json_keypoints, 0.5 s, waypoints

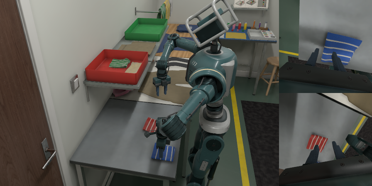R 327 -130 208, 0 1 -100, -82 -57 0, 44. L 252 275 60, 0 1 -100, 1 -100 -1, 43. Base. Camera 87 1351 1095, 22 -83 -51, -97 -24 -3
{"right": {"points": [327.0, -131.0, 327.7, 353.1, -112.3, 207.7, 300.6, -148.3, 207.6]}, "left": {"points": [252.3, 273.7, 179.9, 252.6, 243.2, 59.6, 252.1, 306.5, 60.2]}, "base": [0.0, 0.0, 0.000]}

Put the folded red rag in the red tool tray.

{"right": {"points": [337.4, -104.0, 231.6, 349.6, -73.3, 112.0, 326.1, -132.4, 111.3]}, "left": {"points": [252.4, 273.8, 179.8, 252.7, 243.3, 59.5, 252.1, 306.5, 60.1]}, "base": [0.0, -0.1, 0.000]}
